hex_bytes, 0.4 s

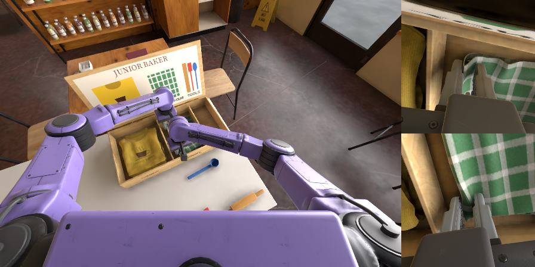R -105 696 304, -13 99 2, 89 11 45, 17. L -176 697 446, -10 99 -5, 89 11 44, 17. Base. Head 0 60. Camera 731, 0 87 50, 100 0 0

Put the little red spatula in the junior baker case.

8087897A3954814816D1580B78579A95580B800D16800800800800800
